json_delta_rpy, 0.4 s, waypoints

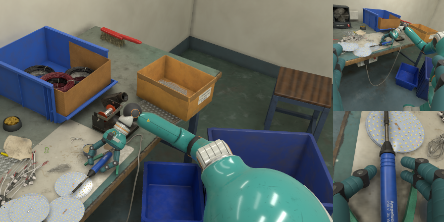R 425 -476 25, 62 45 -64, 72 -65 25, 35, tips 0 -26 145, 12 26 146, -12 26 146. L 360 120 294, 9 -99 -13, -99 -11 11, 126, tips 0 75 145, 12 -74 147, -12 -74 147. Camera 533 622 1137, -24 -75 -61, -97 25 8

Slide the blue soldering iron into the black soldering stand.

{"right": {"position": {"x": 1.2, "y": 0.9, "z": -4.3}, "rotation": {"roll": 0.0, "pitch": 0.1, "yaw": -0.1}, "grip": 0.19, "thumb": {"thumb_x": 0.0, "thumb_y": 7.1, "thumb_z": 1.2}, "index": {"index_x": 0.0, "index_y": -8.7, "index_z": 0.6}, "middle": {"middle_x": 0.0, "middle_y": -8.7, "middle_z": 0.6}}, "left": {"position": {"x": 0.0, "y": 0.1, "z": 0.0}}}
